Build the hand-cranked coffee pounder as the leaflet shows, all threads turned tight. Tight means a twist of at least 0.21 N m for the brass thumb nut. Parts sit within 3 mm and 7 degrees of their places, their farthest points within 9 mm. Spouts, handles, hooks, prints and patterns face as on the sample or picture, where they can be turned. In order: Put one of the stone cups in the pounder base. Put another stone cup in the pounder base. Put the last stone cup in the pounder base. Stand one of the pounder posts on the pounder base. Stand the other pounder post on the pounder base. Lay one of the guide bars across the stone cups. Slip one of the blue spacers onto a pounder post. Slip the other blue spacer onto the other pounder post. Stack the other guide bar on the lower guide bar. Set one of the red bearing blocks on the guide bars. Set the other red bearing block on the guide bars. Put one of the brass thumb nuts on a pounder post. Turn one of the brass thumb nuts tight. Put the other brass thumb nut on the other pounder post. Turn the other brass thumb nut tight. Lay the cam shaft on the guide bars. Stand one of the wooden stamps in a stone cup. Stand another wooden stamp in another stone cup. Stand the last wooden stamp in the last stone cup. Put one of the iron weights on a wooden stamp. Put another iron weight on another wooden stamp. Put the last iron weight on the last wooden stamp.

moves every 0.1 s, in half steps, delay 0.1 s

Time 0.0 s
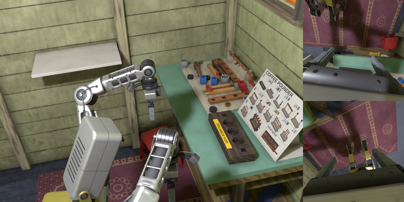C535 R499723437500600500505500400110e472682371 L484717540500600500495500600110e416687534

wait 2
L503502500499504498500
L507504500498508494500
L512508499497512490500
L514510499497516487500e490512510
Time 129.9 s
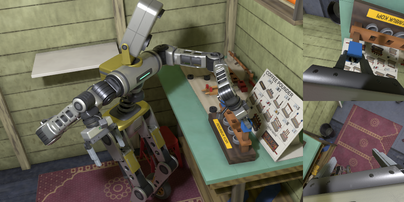C535 R448705461533591473437500422110e382704498 L592741537550586507486500599037e565696605

L500548500
L500542500
L500536500
L500524500
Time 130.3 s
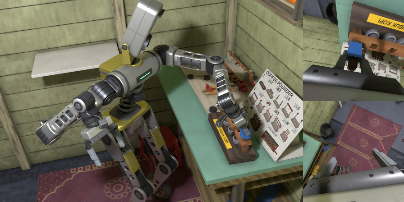C535 R448705461533591473437500422110e382704498 L592751537550587507486500599037e565701605

L500512500
hold
L500502500
hold
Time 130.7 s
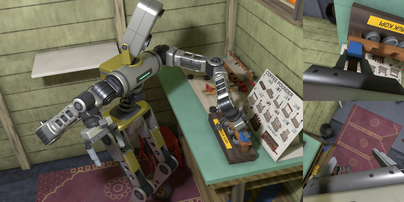C535 R448705461533591473437500422110e382704498 L592756537550587507486500599037e565703605

hold
L500500500500500500510
hold
L500498500
L500488500
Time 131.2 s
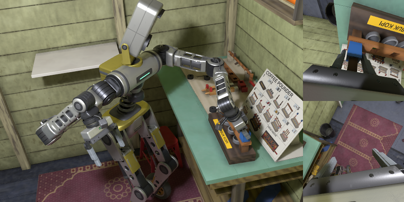C535 R448705461533591473437500422110e382704498 L592756537550587507486500599047e565703605

L500474500
L500452500
L500434500
L502428506500498503500
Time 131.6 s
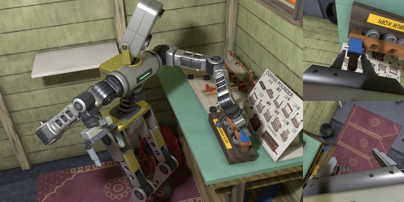C535 R448705461533591473437500422110e382704498 L592750537550587507486500599047e565700605

L508430514498494507500
L518446529495484514500
L527466548493474520514e514498532
L535488569488464527500e523508550
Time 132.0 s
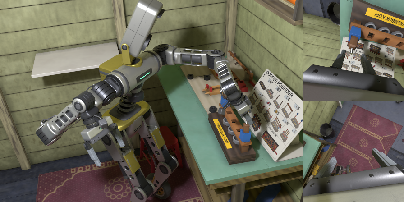C535 R448705461533591473437500422110e382704498 L594736540544589508480501598047e566693608

L538504582487456533500
L536506589487452533500
L531506592486450531500
L526506596486448528500
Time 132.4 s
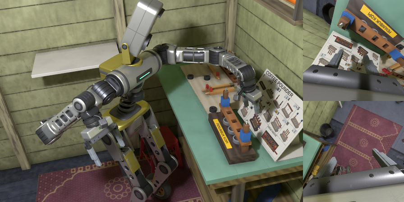C535 R448705461533591473437500422110e382704498 L601735557520598509450502587061e571695620

L523504598490448526500
Re502500499 L521504600491446525500e506500584
L517502601491444522500
L515500605492444519500
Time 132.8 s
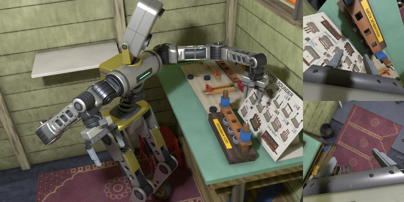C535 R448705461533591473437500422110e382704498 L607736579497600503420495560061e574697638

L515502607493444518500
L513500611495444516500
L511500613495442514500
L511498615496442511500
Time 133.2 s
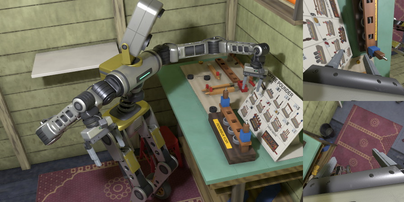C535 R448705461533591473437500422110e382704498 L610736603484598493403485521061e572699659

L510500618497442510500
L510500621500442507500
L507500624501442504500
L508500625501442502500
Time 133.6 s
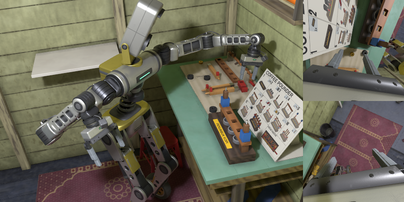C535 R448705461533591473437500422110e382704498 L613736629482597483405478477061e564699678

L508502625503444500500
L505508625504446499500
L505516625505446496500
L504526623504448495500
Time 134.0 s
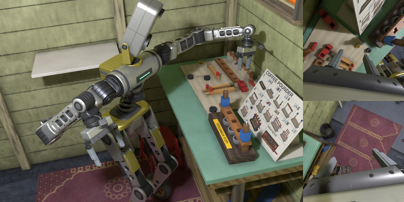C535 R448705461533591473437500422110e382704498 L614736657490597478424479438061e553698693

L503536622505450494500
L503544622507452492500e454494535
L502548620507454490500e458496530
L502548620509454488500e457498526
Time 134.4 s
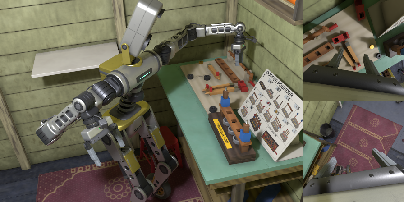C535 R448705461533591473437500422110e382704498 L615742681502598480449483416061e542696703

L500548621509454488500
L498548622509454485500
L496548622509454483500
L495548615509456483500
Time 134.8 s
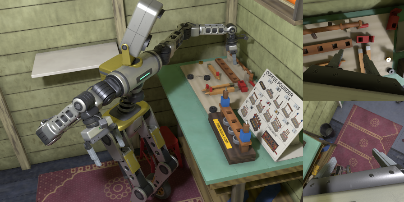C535 R448705461533591473437500422110e382704498 L615755711518598490485493401061e534695707

L495548608509460483500
L496546584509470485500
L497544558507480490500
L499542528504488495500
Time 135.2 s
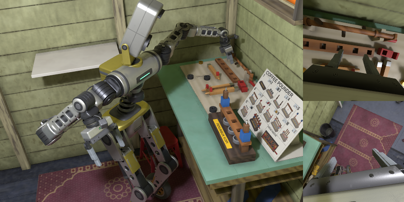C535 R448705461533591473437500422110e382704498 L614765735531595503514499401061e531695709

L500536510
L501526502e504514499
L500516500e500510500
L500508500
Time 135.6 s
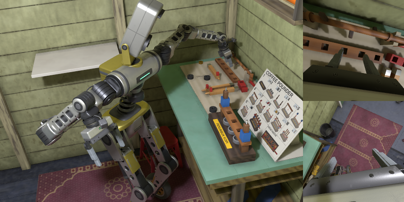C535 R448705461533591473437500422110e382704498 L614773738533594507520500402061e533698708

hold
hold
hold
L500506497
L500512497500500497500
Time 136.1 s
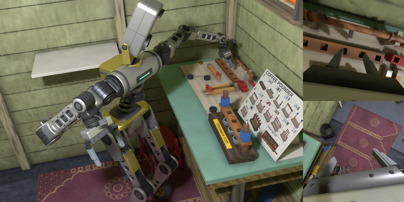C535 R448705461533591473437500422110e382704498 L614774739533594507520500402061e534698708

L503522498
L502532499
L502540499
L500540500
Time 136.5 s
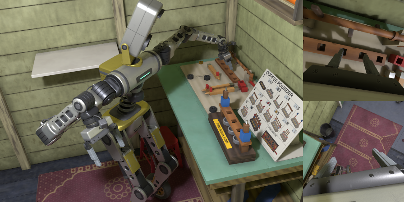C535 R448705461533591473437500422110e382704498 L614779738534594507520500402061e535699707

L500536500
L500530500
L500520500
L501510502
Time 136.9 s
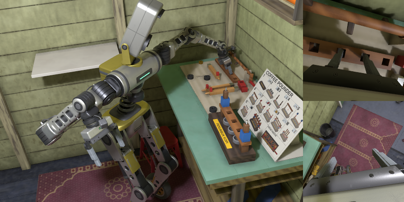C535 R448705461533591473437500422110e382704498 L614787738534594507520500402061e539702704

hold
hold
L500500500
L500500500500502500460
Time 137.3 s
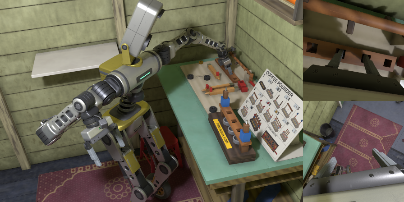C535 R448705461533591473437500422110e382704498 L614789738534594507520500402061e541702703

L500500500500502500460
L500500500500500500460
L500500500500500500490
L500500500500500500490
L500500500500500500490
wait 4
L500490497
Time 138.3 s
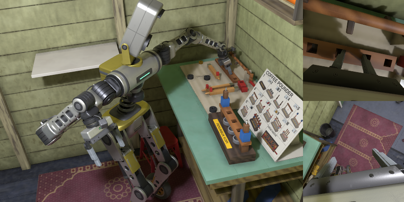C535 R448705461533591473437500422110e382704498 L614789738534594506519500402048e541702703

L501476492498500501500
L503458478496500501500
L510440457493500500500
L517430434491502502500
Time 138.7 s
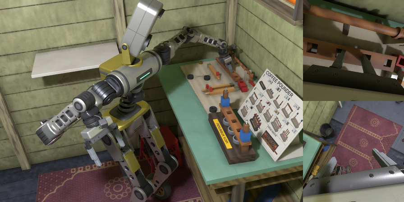C535 R448705461533591473437500422110e382704498 L615782734534594504519498402048e537700705

L520428414487504503500
L521426403485504504500
L519426397485502504500
L515428395486502505500
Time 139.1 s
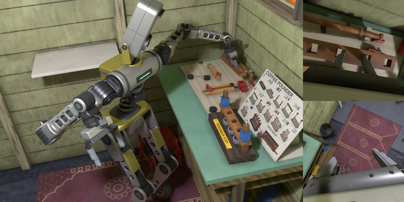C535 R448705461533591473437500422110e382704498 L619766715531595495517489402048e533696708

L511428396486504505500
L508428395486506505500
L503428396488504504500
L499426397489504506500
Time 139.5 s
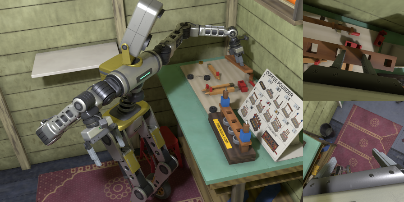C535 R448705461533591473437500422110e382704498 L621750692527595485515480403048e534694707

L495426398490504507500
L492428398490504507500
L491434396492504506500
L491446393492506506500
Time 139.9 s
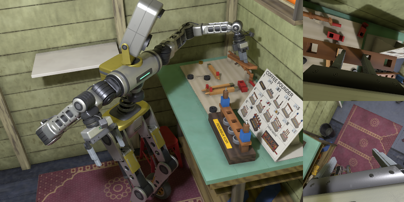C535 R448705461533591473437500422110e382704498 L619734669522595478514475404048e539694704

L492460388493506508500
L491478381496506508500
L489492377496506508500
L484498378498504507500
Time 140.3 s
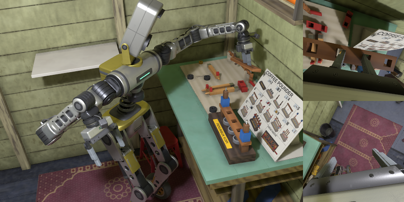C535 R448705461533591473437500422110e382704498 L617727644515595474512472405048e550697696

L480500379499504506500
Re502500499 L474498381502504506500e546502442
L465498383504506505500
L458498386507504502500
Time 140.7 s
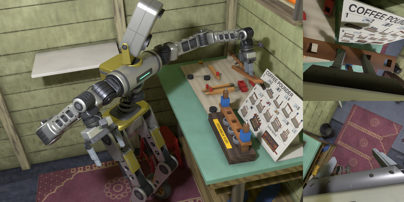C535 R448705461533591473437500422110e382704498 L612726617510596474510473404048e561699684

L452502388508504501500
L449500391510502500500
L447496395513500497500
Re502500499 L449490395517500489500e530484401
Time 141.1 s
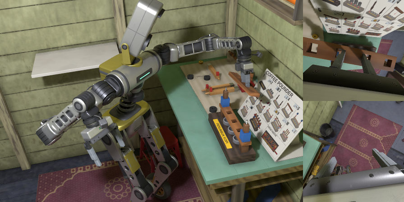C535 R448705461533591473437500422110e382704498 L601727593509598481509480402048e569699668

L453488397519498483500e521470393
L458488403521494479500e511456393
L464490417520492474500e500444399
L472498438514494476500e493448422
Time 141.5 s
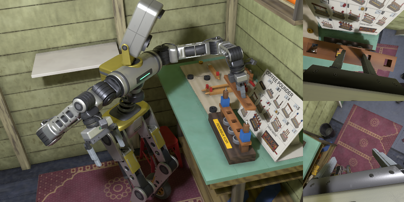C535 R448705461533591473437500422110e382705497 L591724571523597497510494401048e574693644

L481510462509496483500e492466451
L491524482505496491500e496490475
L496530495
L498526501
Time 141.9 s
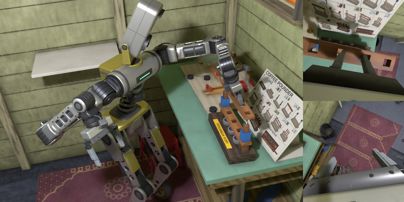C535 R448705461533591473437500422110e382705498 L588728563534594504514500401048e572686632

L500516500
L500506500
hold
L500498500502500499500
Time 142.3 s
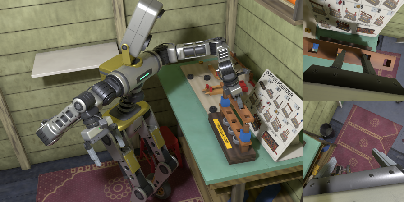C535 R448705461533591473437500422110e382705498 L587731563534594504513499401048e573688632

hold
L500500500
L501504502
L500512503501500502500
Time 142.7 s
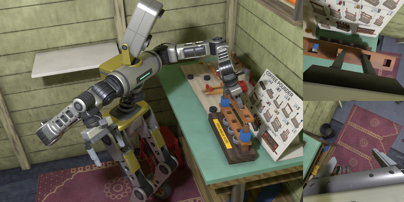C535 R448705461533591473437500422110e382705498 L587731563534594505513500401048e573688632

L498522501
L500530500
L500530500
L500526500
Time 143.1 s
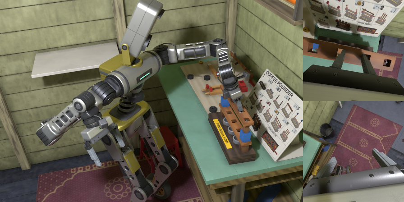C535 R448705461533591473437500422110e382705498 L588736563534594505513500401048e573690632

L500522500
L500520500
L498522501
L498524501
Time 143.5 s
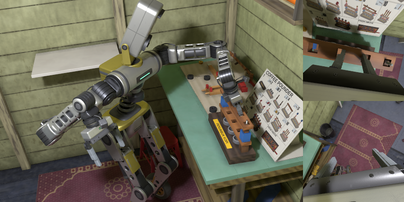C535 R448705461533591473437500422110e382705498 L588742563534594505513500401048e573692633

L500526500
L500528500
L500522500
L500512500
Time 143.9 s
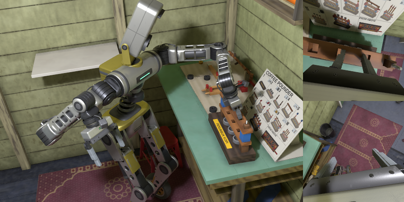C535 R448705461533591473437500422110e382705498 L588747563534594505513500401048e574695633

L500504500
hold
hold
L500500500
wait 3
L500500500500500500510
hold
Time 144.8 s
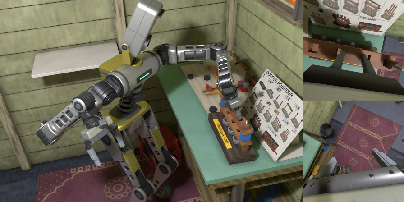C535 R448705461533591473437500422110e382705498 L588748563534594505513500401048e574696633

hold
hold
L500496500
L500488500
L502474506
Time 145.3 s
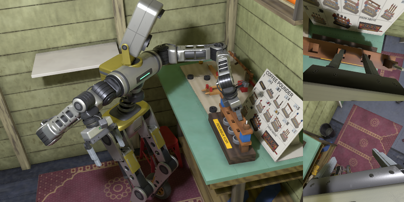C535 R448705461533591473437500422110e382705498 L588748563533594505513500401058e574696633

L505460519
L511456540
L520462565500500503500
L527474590500500503517
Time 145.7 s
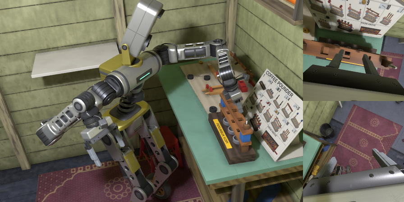C535 R448705461533591473437500422110e382705498 L589739570533594504513500401058e574693637

L530484608500502503500
L535490617
L536494619501502502500
L534496620501502502500
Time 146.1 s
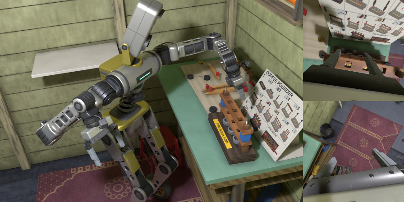C535 R448705461533591473437500422110e382705498 L597736594532595504512500401075e572693660

L534496620500502503500
L534498620
L536500619500502503500
L536500619
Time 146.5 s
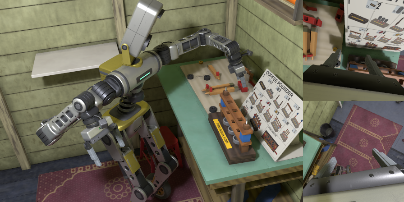C535 R448705461533591473437500422110e382705498 L603735617530595503511500401075e562695682

L534500620501500502500
L533506618501502502500
L534518616501502502500
L533532608501502502500
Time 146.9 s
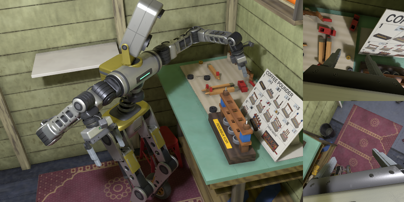C535 R448705461533591473437500422110e382705498 L612736647529596502509500400075e550698696

L531548602
Re501500502 L529562599501502502500e470510520
L527570598e478512514
L529572594498502501500
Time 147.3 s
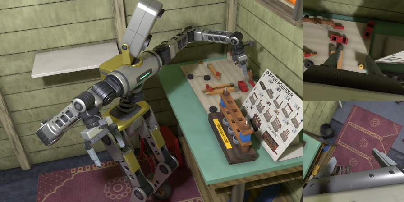C535 R448705461533591473437500422110e382705498 L619748670527596502508500400075e542699703

L527574590
L524568580
L518562562
L511556540501500502500
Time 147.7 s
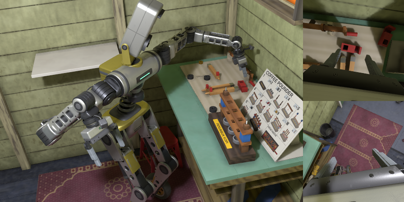C535 R448705461533591473437500422110e382705498 L624762687526596501507499400075e541700704

L506546518
L502534506
L500524500
L500514500
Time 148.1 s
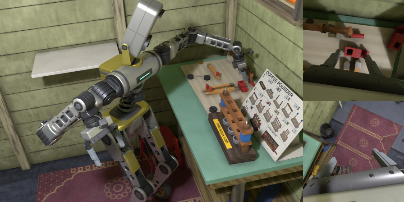C535 R448705461533591473437500422110e382705498 L626773693526597502507500400075e543700702

hold
hold
L500508497
L500520497
